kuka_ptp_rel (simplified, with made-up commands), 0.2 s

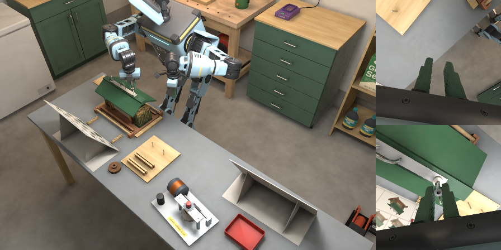R joints 126 -6 -91 69 -78 93 -150, 482 104 269, 0 0 -100, -71 70 0, 13. L joints 144 72 -100 116 -74 103 -12, 402 368 316, 0 0 -100, -84 -54 0, 20. Torso joints 433. Base. Camera 1304 1346 1440, -50 -49 -72, -68 73 -3

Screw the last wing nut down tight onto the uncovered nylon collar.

R: PTP_REL {A1 -0.03, A2 0.06, A3 -0.03, A4 0.23, A5 -0.03, A6 -0.07, A7 0.16}
R: GRIP(6.7)
L: PTP_REL {A1 0.03, A2 0.05, A3 0.02, A4 0.07, A5 0.02, A6 0.02, A7 0.03}
